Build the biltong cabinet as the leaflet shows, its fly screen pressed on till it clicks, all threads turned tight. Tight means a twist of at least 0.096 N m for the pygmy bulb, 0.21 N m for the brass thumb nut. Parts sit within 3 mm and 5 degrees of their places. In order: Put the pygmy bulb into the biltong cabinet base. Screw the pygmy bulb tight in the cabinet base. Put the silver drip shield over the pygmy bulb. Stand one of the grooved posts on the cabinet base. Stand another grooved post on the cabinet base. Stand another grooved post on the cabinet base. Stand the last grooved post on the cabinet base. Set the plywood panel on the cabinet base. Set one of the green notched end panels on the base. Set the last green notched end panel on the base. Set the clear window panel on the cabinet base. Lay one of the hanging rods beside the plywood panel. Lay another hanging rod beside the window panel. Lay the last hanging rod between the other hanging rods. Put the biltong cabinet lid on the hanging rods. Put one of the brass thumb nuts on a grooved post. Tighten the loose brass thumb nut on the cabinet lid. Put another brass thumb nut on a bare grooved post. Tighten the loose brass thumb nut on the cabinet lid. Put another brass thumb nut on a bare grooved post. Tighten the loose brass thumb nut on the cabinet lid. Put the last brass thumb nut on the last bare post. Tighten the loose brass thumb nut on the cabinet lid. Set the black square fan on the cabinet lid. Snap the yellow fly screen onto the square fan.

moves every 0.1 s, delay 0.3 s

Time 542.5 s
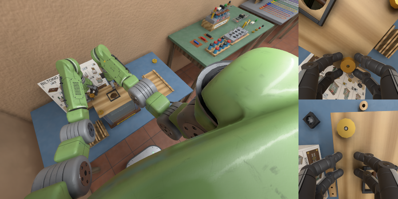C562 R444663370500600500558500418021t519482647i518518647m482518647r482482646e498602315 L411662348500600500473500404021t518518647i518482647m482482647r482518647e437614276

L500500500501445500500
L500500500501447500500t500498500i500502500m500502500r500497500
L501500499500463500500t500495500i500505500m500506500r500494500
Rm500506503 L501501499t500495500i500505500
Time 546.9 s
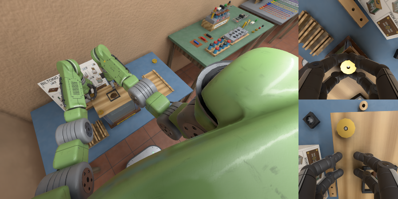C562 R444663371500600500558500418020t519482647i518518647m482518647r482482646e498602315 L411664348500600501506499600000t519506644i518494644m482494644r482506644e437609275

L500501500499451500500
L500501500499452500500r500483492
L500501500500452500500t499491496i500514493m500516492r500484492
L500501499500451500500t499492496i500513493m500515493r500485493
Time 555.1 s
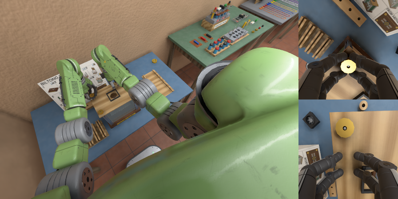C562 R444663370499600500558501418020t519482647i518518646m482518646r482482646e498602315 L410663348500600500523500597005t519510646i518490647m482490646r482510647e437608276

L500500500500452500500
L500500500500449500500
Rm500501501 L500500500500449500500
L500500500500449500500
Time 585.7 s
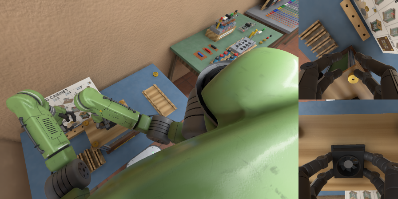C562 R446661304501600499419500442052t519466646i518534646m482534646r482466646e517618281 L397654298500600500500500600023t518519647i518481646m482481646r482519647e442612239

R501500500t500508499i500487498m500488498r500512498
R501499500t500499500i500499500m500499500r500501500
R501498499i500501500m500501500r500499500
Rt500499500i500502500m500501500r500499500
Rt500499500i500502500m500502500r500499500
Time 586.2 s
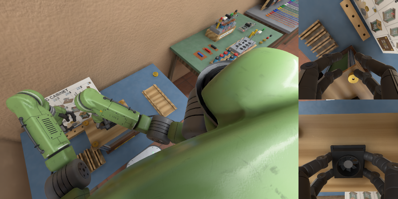C562 R446661305500600499419500442053t519466646i518534646m482534646r482466646e517619281 L396654298500600500500500600023t518519647i518481646m482481646r482519647e442612239

Rt500498500i500502500m500502500r500498500
Rt500493500i500506500m500507500r500493500
Rt500494500m500506500r500494500
R501499500
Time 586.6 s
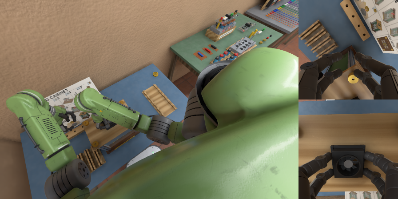C562 R446661304501600499419500442058t519463647i518537646m482537647r482463647e517618281 L396654298500600500500500600023t518519647i518481646m482481646r482519647e442612239

hold
hold
hold
hold
R501500500
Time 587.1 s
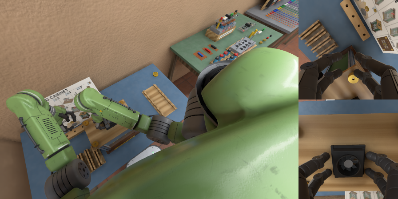C562 R446661305501600499419500442069t519457647i518542646m482543647r482457647e517618281 L396654298500600500500500600023t518519647i518481646m482481646r482519647e442612239

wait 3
R501491499 L498492503
R501482500t500503500i500497500m500497500r500503500 L495483508
R503476504t500505500i500495500m500495500r500505500 L490470515
R508476509t500505500i500495500m500495500r500505500e502481502 L486463520
R517479522t500505500i500495500m500495500r500505500e508482504 L486462521
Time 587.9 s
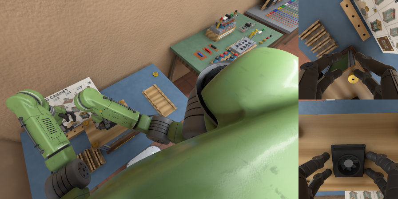C562 R446660305501600499419500442069t519457647i518542646m482543647r482457647e516618281 L396653298500600500500500600023t518519647i518481646m482481646r482519647e441611240

R528486535500501500500t500503500i500496500m500496500r500504500e512487506 L489468517
R535495545t500509499i500487498m500487498r500513498 L493477512
R539504549t500502500i500497500m500497500r500503500 L497485507
R540510550t500499500i500502500m500501500r500498500 L500493502
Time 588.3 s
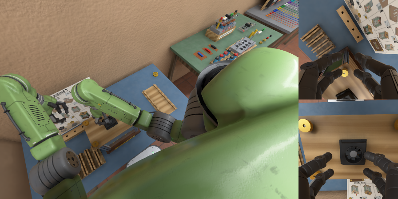C562 R449650310500600499419500442059t519463647i518538646m482538647r482462647e518611283 L390639306500600500500500600023t518519647i518481646m482481646r482519647e435601248

R540514549i500505501m500505501r500495501 L500497500
R539517549
R538519549
R538522549 L501500499
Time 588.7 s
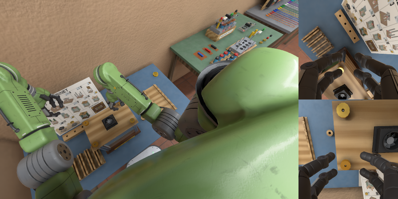C562 R464651330500600499418499442049t519467646i518532646m482532646r482468646e524610285 L388632310500600500500500600023t518519647i518481646m482481646r482519647e432595251

R538524548
R537526547502501500500
R536529547
R535531545
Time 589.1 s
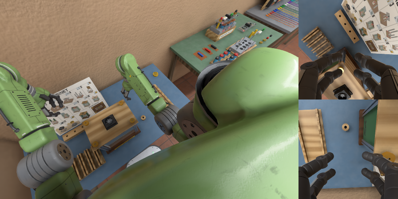C562 R480659351500600498418499442054t519465646i518535647m482535647r482465647e526613292 L388632310500600500500500600023t518519647i518481646m482481646r482519647e432595252

R535533544
R534533544
R534533545
R532530543
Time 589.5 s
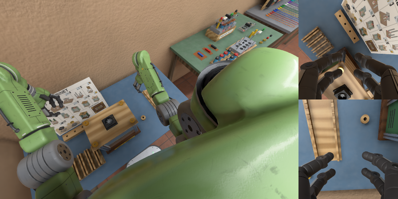C562 R495671371500600499418499443054t519465646i518535647m482535647r482465647e527617301 L388632309500600500500500600023t518519647i518481646m482481646r482519647e432595251

R530526539
R525521533
R520516526
R513511518
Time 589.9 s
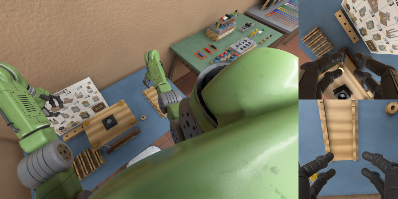C562 R509685389500600499418499443054t519465646i518535647m482535647r482465647e529618315 L388632309500600500500500600023t518519647i518481646m482481646r482519647e432595251

R507506510
R503502504
hold
hold
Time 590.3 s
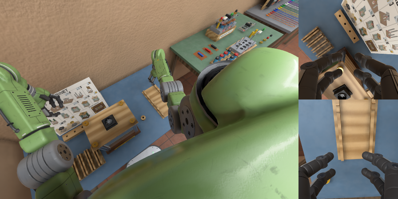C562 R518693401500600499418499443054t519465646i518535647m482535647r482465647e531615326 L388632309500600500500500600023t518519647i518481646m482481646r482519647e432595251

hold
hold
hold
R499499498 L500499498
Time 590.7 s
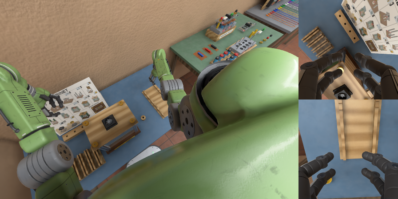C562 R519693403500600500418500443054t519465646i518535647m482535647r482465647e531615328 L388632309500600500500500600023t518519647i518481646m482481646r482519647e432595251

L500499497
hold
L500500498
hold
hold
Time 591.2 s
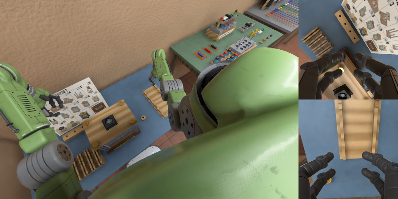C562 R519693403500600500418500443054t519465646i518535647m482535647r482465647e531615327 L388632309500600500500500600023t518519647i518481646m482481646r482519647e432595251

B505495500
B515487500
B526479500
B536472499
B542466499
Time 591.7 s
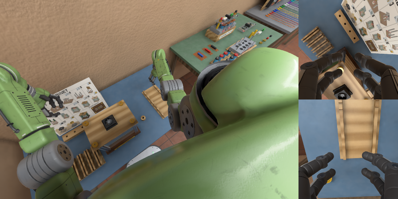C561 R519693403500600501418500443054t519465646i518535647m482535647r482465647e531615328 L388632310500600500500500600023t518519647i518481646m482481646r482519647e432595252

B547462499
B547463500
B543466500
B537470500
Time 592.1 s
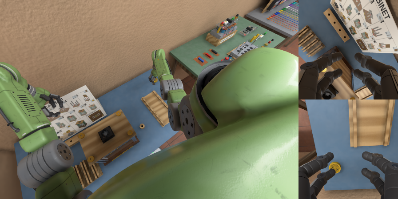C562 R519693403500600500418500443054t519465646i518535647m482535647r482465647e531615326 L388632310500600500500500600023t518519647i518481646m482481646r482519647e432595249

B529476500
B520484500
hold
R499497496
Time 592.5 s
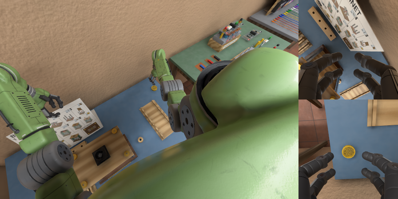C562 R519694401500600500418500443054t519465646i518535647m482535647r482465647e531615323 L388632308500600499500501600023t518519647i518481646m482481646r482519647e432595246

hold
hold
hold
hold
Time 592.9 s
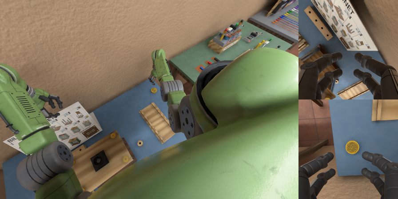C562 R519693401500600500418500443054t519465646i518535647m482535647r482465647e531615325 L388632308500600500500500600023t518519647i518481646m482481646r482519647e432595249

R500502502
R500504500e500504501 L501504500e499504501
R501510497e500512500 L501511497e500512500
R501518496e500518501 L500519495e499520501
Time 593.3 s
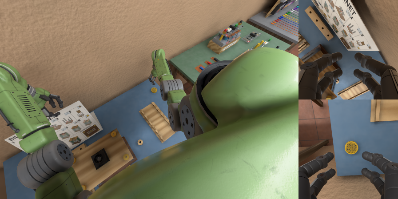C562 R519693403500600500418500443054t519465646i518535647m482535647r482465647e531615328 L388632309500600500500500600023t518519647i518481646m482481646r482519647e432595251

R500523497e499521503 L500524496e499525501
R499525499e499522503 L500526498e499526502
R500525499e499523502 L500525500e499524502
R500522500e499522501 L500522500e499522502
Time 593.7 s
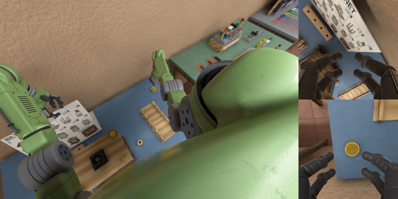C562 R519694402500600500418500443054t519465646i518535647m482535647r482465647e531614327 L388633309500600500500500600023t518519647i518481646m482481646r482519647e432594251

R500518499e500521501 L500518499e499520502
R500511499e500518500 L500512498e499515502
hold
hold
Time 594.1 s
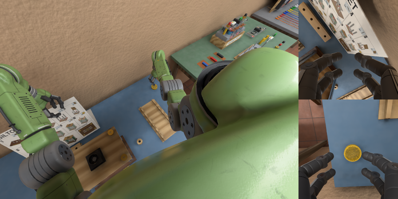C562 R519695402500600500418500443054t519465646i518535647m482535647r482465647e531614327 L388634309500600500500500600023t518519647i518481646m482481646r482519647e432595250

hold
hold
hold
R496506498
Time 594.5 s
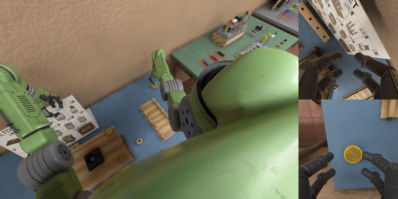C562 R519693403500600500418500443054t519465646i518535647m482535647r482465647e531616327 L388632309500600500500500600023t518519647i518481646m482481646r482519647e432595251

R492512497500499500500
R491516496
R493517497
R496519498
R499517499t500502500i500497500m500497500r500503500
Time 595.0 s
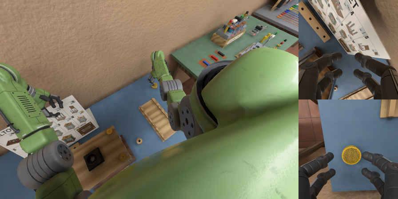C562 R517696402500600500418500443054t519465646i518535647m482535647r482465647e530616328 L388632309500600500500500600023t518519647i518481646m482481646r482519647e432595251

R500514499t500508500i500492500m500492500r500508500
R501510498t500512500i500488500m500488500r500512500
Rt500512500i500488500m500488500r500512500
R500500499t500502500i500498500m500498500r500502500
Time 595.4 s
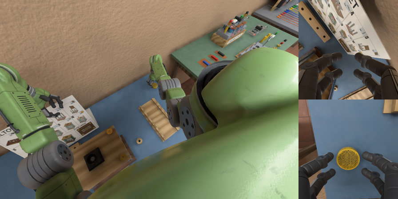C562 R515704402500600500418500442053t519465646i518534647m482534647r482466647e529616330 L388633309500600500500500600023t518519647i518481646m482481646r482519647e432595251

Rt500503498i500493497m500492497r500508497
hold
Rt500507499i500491498m500490498r500510498
Rt500506499i500491498m500490498r500511497
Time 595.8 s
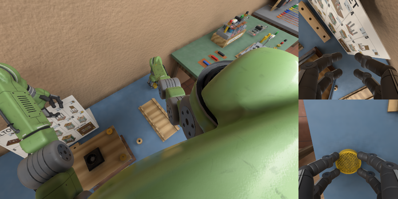C562 R515707402500600500418500442033t519476647i518525647m482525647r482475647e528616331 L388632309500600500500500600023t518519647i518481646m482481646r482519647e432595251

Rt500505499i500489497m500489497r500512497
Rt500506498i500488496m500488496r500514496
Rt500507498i500486496m500487496r500515496
Rt500508497i500485495m500485495r500516495
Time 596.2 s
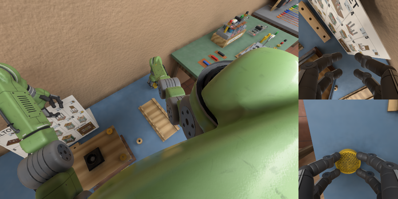C562 R515707402500600500418500442028t519479646i518523646m482523646r482476646e528616331 L388633309500600500500500600023t518519647i518481646m482481646r482519647e432595251

R501499498t500509497i500484495m500484495r500518494 L500500499
R500492498t500510497i500482494m500483494r500519494 L494501498
R499481497i500481494m500481494r500520494 L488502497
R492467492t499512496i500480493m500480493r500522492 L482503496
R483457484i500479492m500479492r500523491 L479504495
R472454476t499514495i500478492m500478492r500525491 L482503495
R465456469t499515495i500477491m500477491r500526490 L489502496
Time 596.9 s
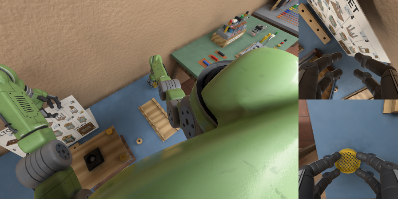C562 R515702401500600500418500443028t519479646i518522646m482522646r482475647e529617328 L384633308500600500500500600023t518519647i518481646m482481646r482519647e431596251

R460460465t499516494i500475490m500476490r500527489
R457464463i500474489m500474489r500528488
R456467462t499517493i500473488m500473488r500530487
R455469461t499518493i500472488m500472488r500531487e492498491 Le501492499
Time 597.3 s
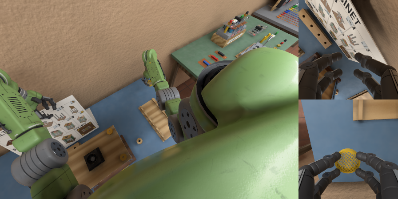C562 R503683391500600501418501442028t519479646i518522646m482522646r482476647e527618318 L378635307500600500500500600023t518519647i518481646m482481646r482519647e427596252

R455470461t499519492i500470487m500471487r500532486
R454470460t499520492i500469486m500470486r500533485 L500499499
R454470460t499521491i500468485m500469485r500534484
R454470460499501500500i500467484m500467484r500535483
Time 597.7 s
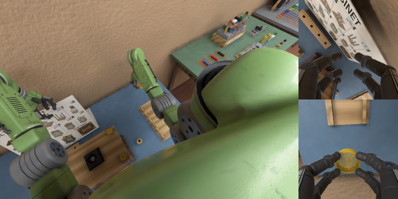C562 R484670375500600501418500443028t520479646i518522646m482522646r482476647e521619308 L378635307500600500500500600023t518519647i518481646m482481646r482519647e427595252

R455471461t499522490i500466483m500466483r500537482
R455470461t499523490i500465483m500465483
R455468461t499524489i500464482m500464482r500539481
R456468462t499525489i500463481m500463481r500540480
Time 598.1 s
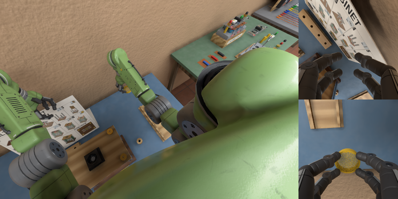C562 R465658358500600501418501443028t520479646i518522646m482522646r482476647e515615302 L378636307500600500500500600023t518519647i518481646m482481646r482519647e427595252

R457467462t498525488i500462480m500462480r500541479
R458467462
R460467464
R463469468
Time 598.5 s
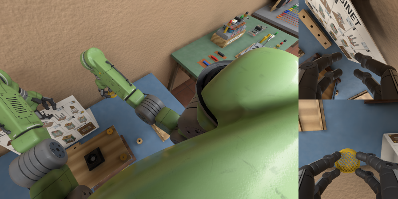C562 R446645342501600501418501443027t520479646i518522646m482522646r482476647e506608299 L378636307500600500500500600023t518519647i518481646m482481646r482519647e427595252

R470474473
R477480479
R485486486
R492491491
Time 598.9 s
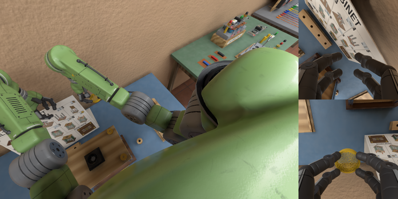C562 R429631327501600500418501443027t520479646i518522646m482522646r482476647e495597296 L378636308500600500500500600023t518519647i518481646m482481646r482519647e428595252

R498496496
R501498499
hold
hold
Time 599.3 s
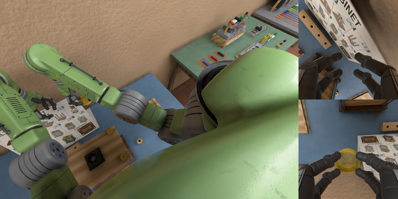C562 R423626322501600500418501443027t520479646i518522646m482522646r482476647e489592294 L378636308500600500500500600023t518519647i518481646m482481646r482519647e428595252

hold
R502499499500501500500
L502499500
hold
hold
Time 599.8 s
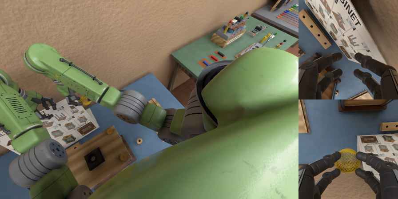C562 R422626322500600500418500443027t520479646i518522646m482522646r482476647e489592294 L378636307500600500500500600023t518519647i518481646m482481646r482519647e428595252

hold
B496501500
B488504500
L502498498 B475508500
B463513500
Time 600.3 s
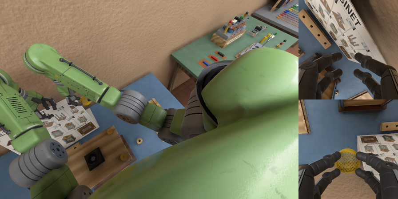C562 R422626322500600500417500444027t520479646i518522646m482522646r482476647e489591294 L378636308500600500500500600023t518519647i518481646m482481646r482519647e428595252

B452516500
R502497493 B445518499
B440519499
B439520500
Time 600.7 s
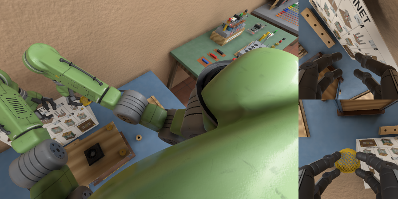C562 R423627320500600499417500444027t520479646i518522646m482522646r482476647e490591291 L379636306500600499500501600023t518519647i518481646m482481646r482519647e429594248

B442519500
B448517500
B455515499
B465512500
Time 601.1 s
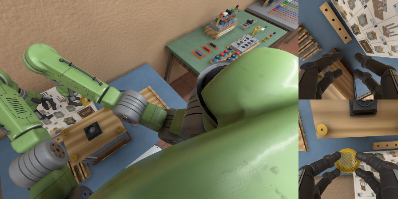C561 R422626322500600500417500444027t520479646i518522646m482522646r482476647e489591295 L378635308500600500500500600023t518519647i518481646m482481646r482519647e427594253

B477508500
B490503500
hold
hold
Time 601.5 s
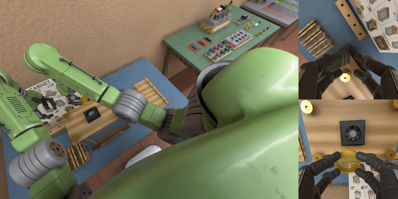C561 R422626323500600500417500444027t520479646i518522646m482522646r482476647e488592296 L378635309500600500500500600023t518519647i518481646m482481646r482519647e427595254

hold
hold
hold
R503497495
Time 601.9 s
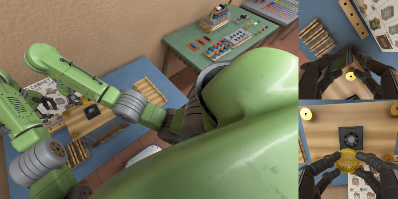C562 R422626322500600500417500444027t520479646i518522646m482522646r482476647e489592295 L378636308500600500500500600023t518519647i518481646m482481646r482519647e427595253

hold
hold
hold
hold
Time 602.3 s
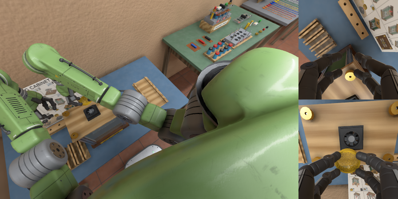C562 R422626322500600500417500444027t520479646i518522646m482522646r482476647e489591294 L378635307500600500500500600023t518519647i518481646m482481646r482519647e428594252

R500505497
R498511494500499500500e498507498
R497512493e498506499
R498508495500499500500e499503499
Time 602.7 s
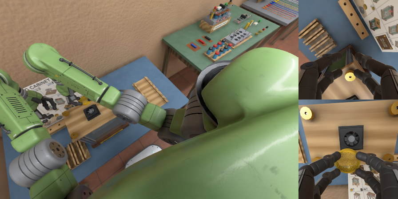C562 R422626322500600500417500444027t520479646i518522646m482522646r482476647e489591294 L378636308500600500500500600023t518519647i518481646m482481646r482519647e428594252

R499504498
hold
R502500500500500501500
R502499500
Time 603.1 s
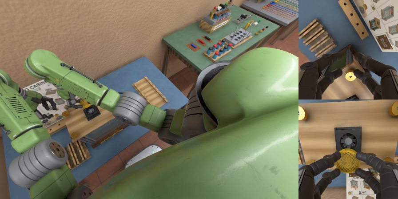C562 R421631320501600500418501443027t520479646i518522646m482522646r482476647e488593294 L378635308500600500500500600023t518519647i518481646m482481646r482519647e428594252

hold
R503499498
R506500493
R510501487501499500500e510500492 Le499501501
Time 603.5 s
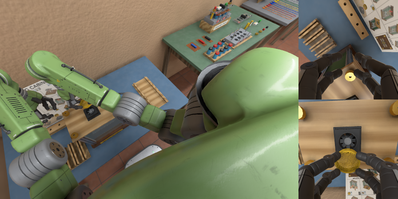C562 R420631320500600500418500443027t520479646i518522646m482522646r482476647e489594293 L378635308500600500500500600023t518519647i518481646m482481646r482519647e428594252

R513502483
R513503482501499501500 L502499499
R510505487
R505506494
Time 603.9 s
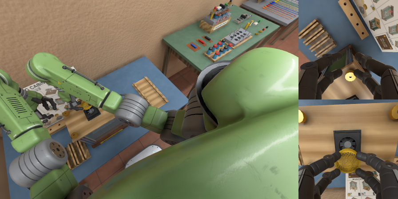C562 R422632317500600500418500442027t520479646i518522646m482522646r482476647e491595291 L378636308500600500500500600023t518519647i518481646m482481646r482519647e428595252

R502504498
hold
hold
hold
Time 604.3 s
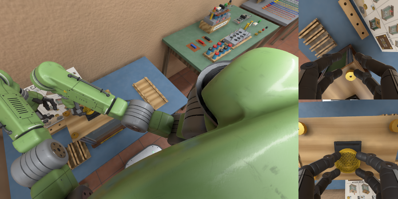C562 R425635312499600501419500442027t520479646i518522646m482522646r482476647e495598288 L378636308500600500500500600023t518519647i518481646m482481646r482519647e427596252

hold
hold
R502499500
R503499501
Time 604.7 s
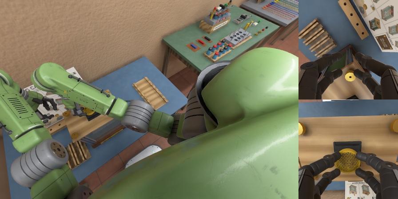C562 R426635312499600501419500442027t520479646i518522646m482522646r482476647e496599288 L378636308500600500500500600023t518519647i518481646m482481646r482519647e428596252

hold
hold
hold
R501500499
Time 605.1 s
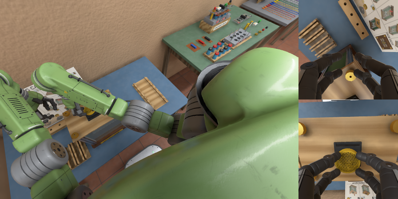C562 R426635312499600501419500442027t520479646i518522646m482522646r482476647e496598288 L378636308500600500500500600023t518519647i518481646m482481646r482519647e428596252

R500502498
R500503499
R501504499
R501504500
R502503500
